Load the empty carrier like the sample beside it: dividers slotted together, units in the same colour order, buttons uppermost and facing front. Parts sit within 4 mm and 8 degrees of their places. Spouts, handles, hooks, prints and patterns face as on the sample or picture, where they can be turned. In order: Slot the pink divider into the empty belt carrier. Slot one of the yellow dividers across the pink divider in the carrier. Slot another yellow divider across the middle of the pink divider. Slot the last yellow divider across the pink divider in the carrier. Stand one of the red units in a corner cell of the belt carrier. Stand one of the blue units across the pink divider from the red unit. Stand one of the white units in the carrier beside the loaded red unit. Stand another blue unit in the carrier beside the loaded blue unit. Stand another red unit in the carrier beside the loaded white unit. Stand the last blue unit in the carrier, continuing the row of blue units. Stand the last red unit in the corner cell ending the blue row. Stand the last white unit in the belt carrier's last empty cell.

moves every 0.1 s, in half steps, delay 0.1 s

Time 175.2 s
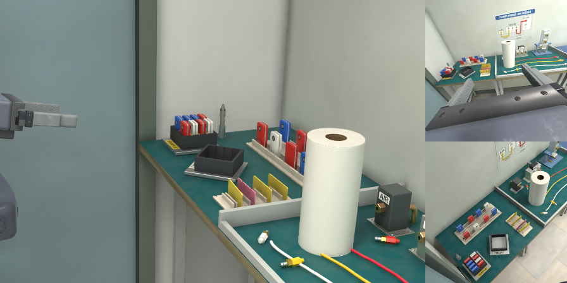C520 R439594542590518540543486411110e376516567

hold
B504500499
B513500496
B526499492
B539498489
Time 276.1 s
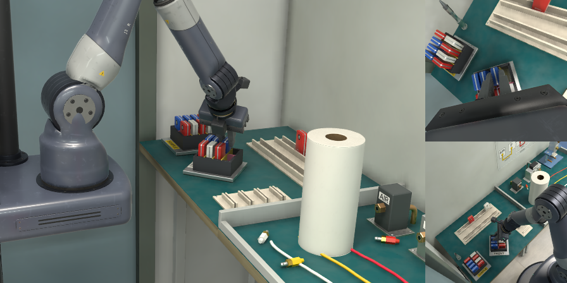C520 R515650667514583554593508464021e470526619

hold
hold
hold
hold
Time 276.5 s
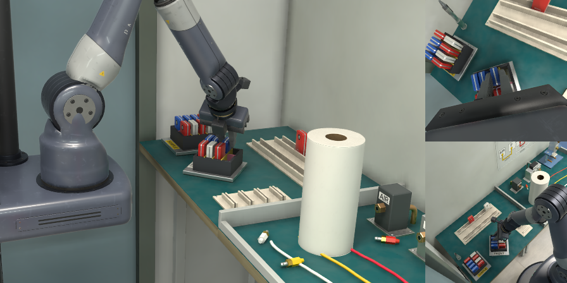C520 R514649667513583554593508465018e471526619

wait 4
R499498499
hold
hold
hold
R499482499
R503466500
R522458507500496500500
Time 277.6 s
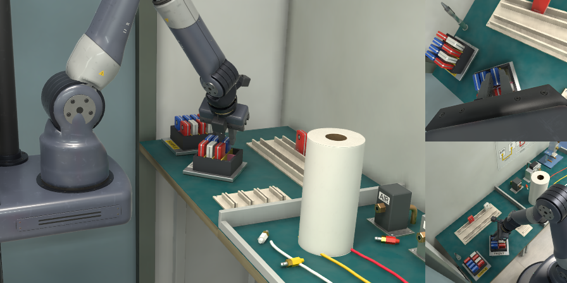C520 R515646667513583554593508465018e467525618

R544460516499490499513
R569474529497476497500
R590490537496462496500
R598502540496454496500
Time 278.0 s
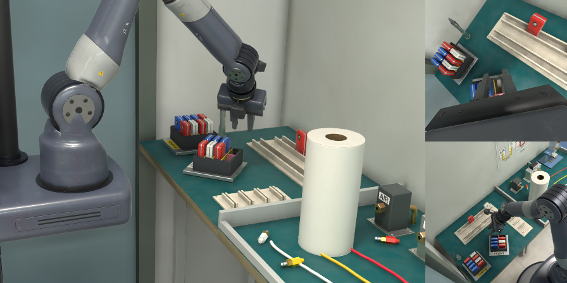C520 R532640674503584554599505486031e474528620

R601504543497450494500
R601504543500450494500
R598502540503454494500
R593504537506464495500
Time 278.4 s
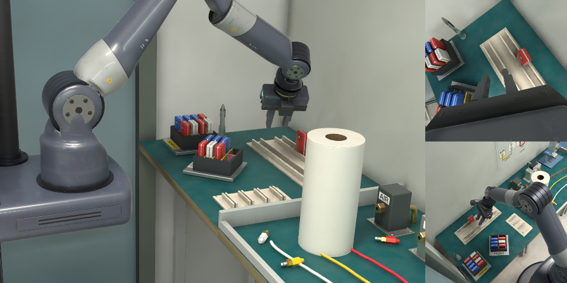C520 R554642683487585552598502522031e493544626

R582506534504476496500
R558508526503488497500
R536510516
R517506507
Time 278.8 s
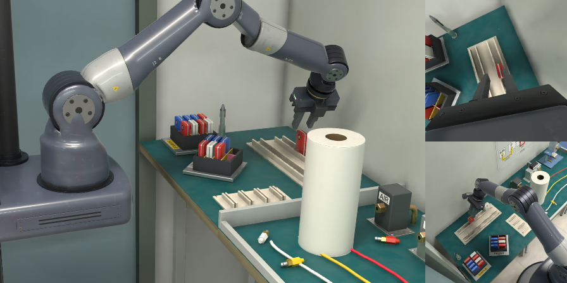C520 R564644688483584552595501530031e503559630

hold
hold
hold
R497508503500498500496
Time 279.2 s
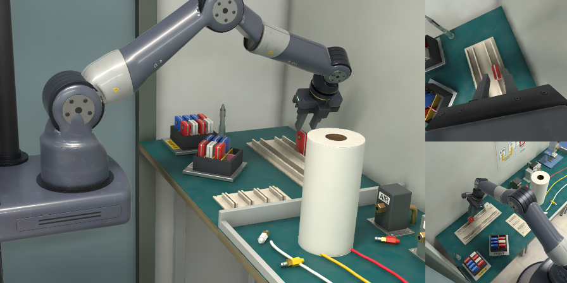C520 R565644688484584552596500530031e503559630

R494516508
R494524511501500499496
R495524510
R495520507
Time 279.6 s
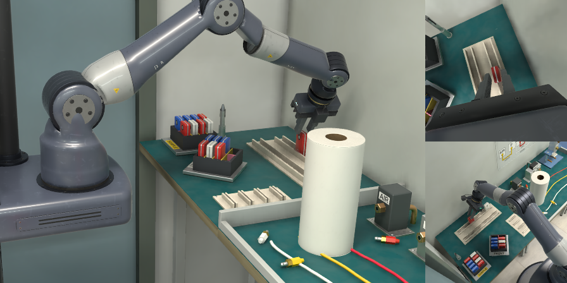C520 R564650690484584552595500530024e504561631

R496514504
R497508503
hold
hold
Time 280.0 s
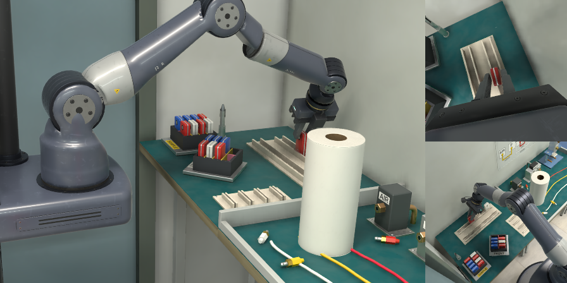C520 R564651691484584552595500530024e504562632

R499498499500500500496
hold
R499498499500500500496
R499498499500500500496
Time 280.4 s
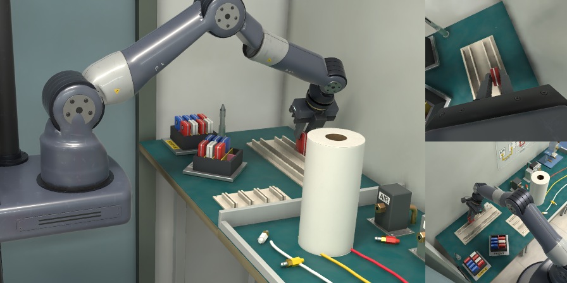C520 R564651691484584552595500530019e504562632

R499498499500500500496
R499498499500500500496
hold
R499498499500500500496
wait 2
R499484499
R499466499
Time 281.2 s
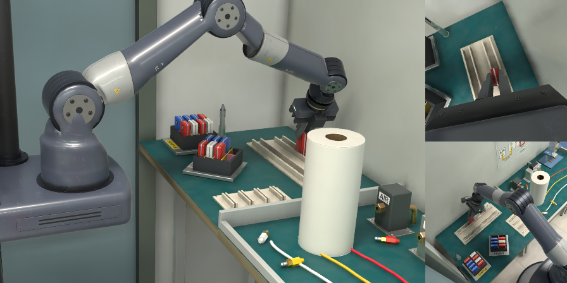C520 R564650691483584552595500530015e504562632

R490450492500502500500
R478444485500508503500
R451452466498522507500
R426468451498536513500
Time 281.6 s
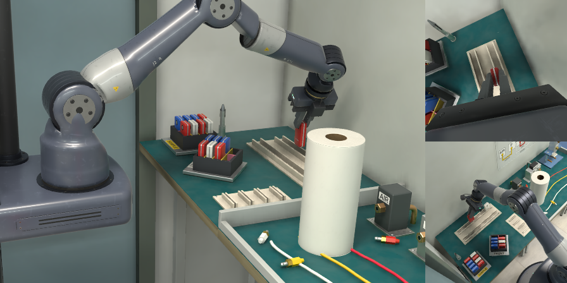C520 R560641689485584553597502525015e497551629

R415482442499546517500
R414494440499550520500
R411498440500552521500
R411498443502550520500
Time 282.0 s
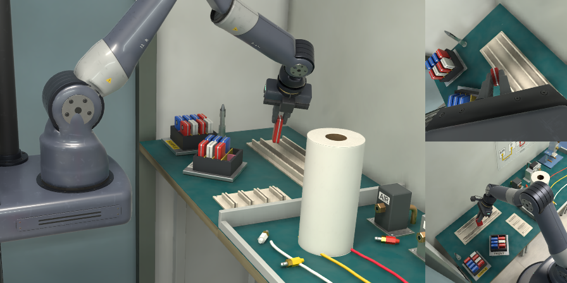C520 R542638677494582556598514490015e483534620

R418498445502538517500
R429500454501522510500
R448500466500510506500
R466500477
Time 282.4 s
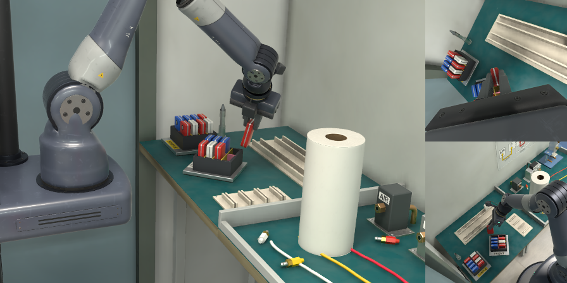C520 R525638666500581559591524466015e472526615

R484500488
hold
hold
hold
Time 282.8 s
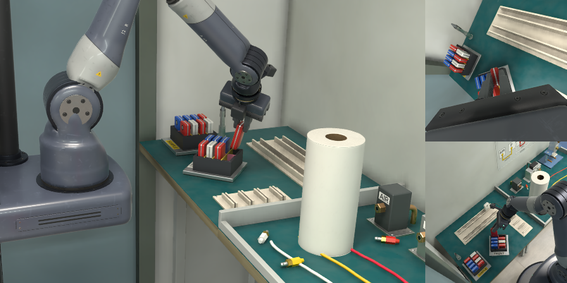C520 R523638664500581558591525466015e471526614

R496508501
R494514500
R497514500
R499508499
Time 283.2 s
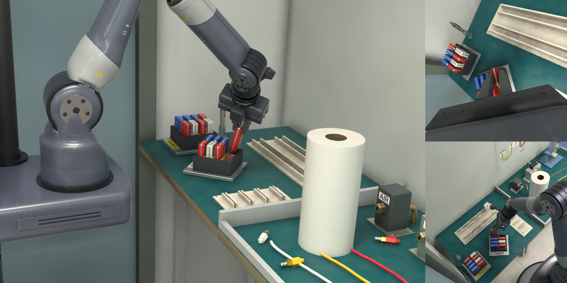C520 R522640664500581558591525466015e472526615

R501504499
R504500499501500499500
R500498500499500493500
R493498501495500486500
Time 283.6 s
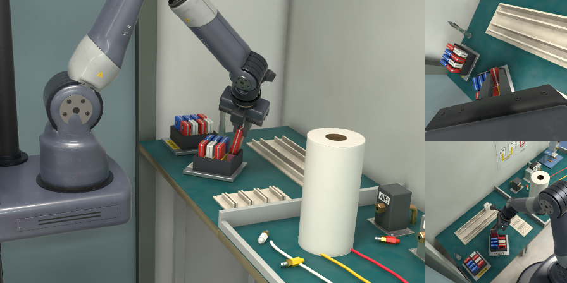C520 R522641664501581558591523466015e472526615

R490508501494500484500
R490522501495500488500
R491526502496500490500
R491526502496500490500
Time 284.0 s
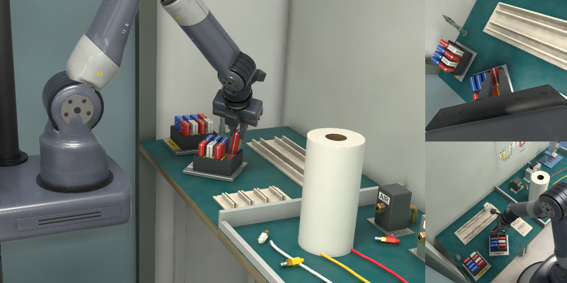C520 R520645665510583555593512465015e471526617

R493522501498500491500
R496518501499500493500
R497514500499500496500
R499510499
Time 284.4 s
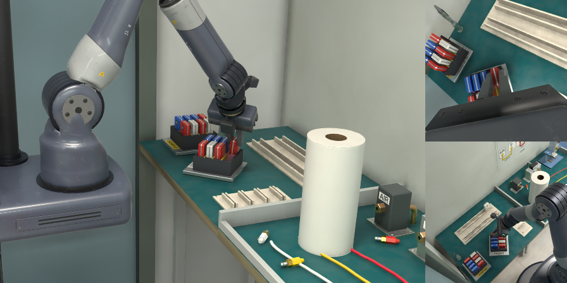C520 R519649665514583553593507465015e472527618

hold
hold
hold
R499498499500500500510
R500498497500500500503
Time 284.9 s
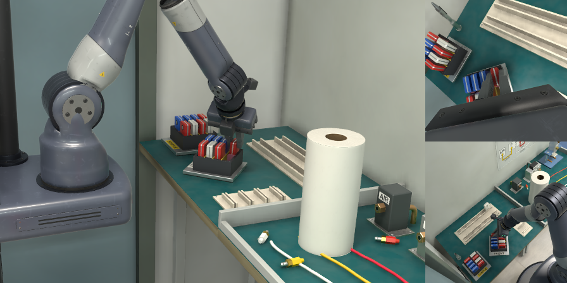C520 R519650665514583553593507465015e473527619

hold
hold
hold
hold
R500484500
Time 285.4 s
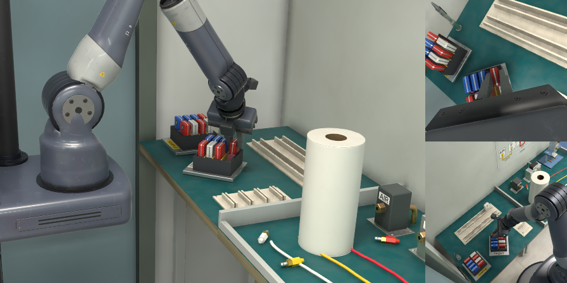C520 R520650665514583553593507465018e473527619

R503470497
R516460497500498500500
R534460493499492499513
R563472489496480498500
